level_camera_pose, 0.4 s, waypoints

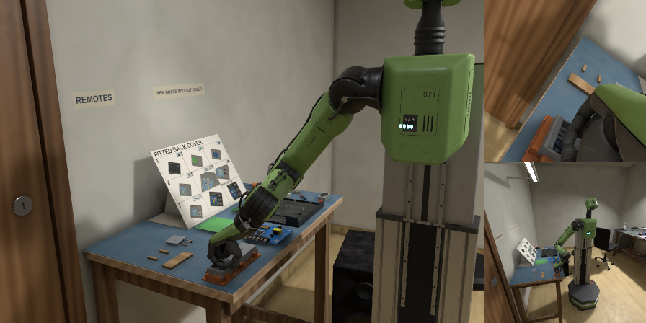R -64 510 980, -2 100 -1, -86 -1 51, 0, tips 16 42 105, 19 52 106, 7 45 63, -10 43 56. Base. Camera 534, -1 22 98, 100 3 0
R484627495498600499414499551000t500500500i500500500m500500500r500500500 B500500500

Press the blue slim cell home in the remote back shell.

R484622495499600500414500551000t501499501i500497501 B500500501
